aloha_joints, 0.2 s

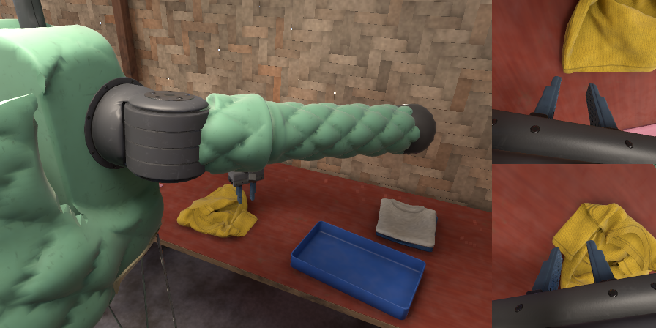R joints 81 40 -111 118 -111 70 -151, 603 -110 917, 0 1 -100, -81 59 0, 36. L joints 62 31 -79 92 66 -86 123, 795 80 916, -1 0 -100, -89 45 1, 36. Torso joints 848. Base. Camera -329 -599 1644, 77 40 -49, 47 -89 0
[1.084, 0.541, -1.385, 1.600, 1.151, -1.508, 2.140, 0.33, 1.407, 0.707, -1.939, 2.063, -1.937, 1.215, -2.631, 0.33, 0.848, 0.000, 0.000, 0.000]

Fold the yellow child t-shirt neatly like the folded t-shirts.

[1.086, 0.533, -1.381, 1.584, 1.150, -1.508, 2.151, 0.33, 1.410, 0.705, -1.940, 2.056, -1.926, 1.217, -2.656, 0.33, 0.848, 0.000, 0.000, 0.000]
